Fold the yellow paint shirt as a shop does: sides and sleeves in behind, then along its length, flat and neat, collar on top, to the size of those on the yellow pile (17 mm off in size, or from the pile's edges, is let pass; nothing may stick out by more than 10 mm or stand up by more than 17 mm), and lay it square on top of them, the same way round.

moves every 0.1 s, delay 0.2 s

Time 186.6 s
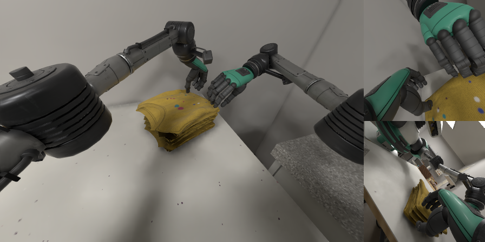C539 R533564350453588494430459442040t515519624i521575625m504574625r488575622l472577609e572535289 L512562378482598512423494436040t515481624i521426625m504426625r487425622l472423609e460526286 E498522

R501495499501500500500 L500495499501500499500
R501490499501501499500 L500491499
R502486499 L498488499501500499500
R501486498501501499500 L499487498501500499500
R501488497501501499500 L497488497
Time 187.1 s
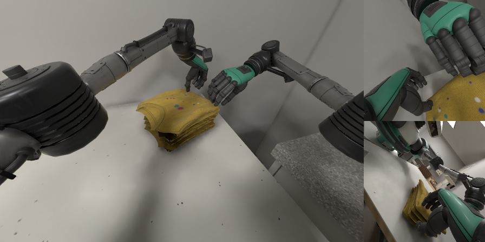C539 R533561350454588495429460442040t515519624i521575625m504574625r488575622l472577609e574534289 L512559377483598513423496436040t515481624i521426625m504426625r487425622l472423609e458525286 E498522

R501489496501502499500e518495494 L497490497501500499500e487494500
R502490494501503499500 L494492496
R502491492501504499500 L493493494500501498500
R501493489501505499500 L491494492
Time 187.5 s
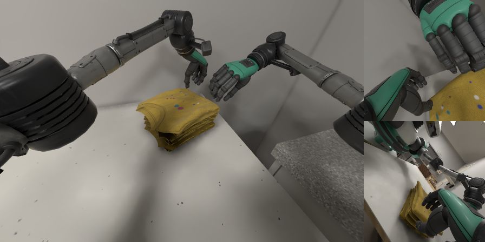C539 R534556349455589498427462443040t515519624i521575625m504574625r488575622l472577609e581532286 L510554376485598514423497436040t515481624i521426625m504426625r487425622l472423609e453523287 E498522

R500494487501505499500 L489495491
R499495486501504499500 L487496489500500499500
R499495485500504499500 L486497488499500498500
R498496485500504499500 L486497489499501498500
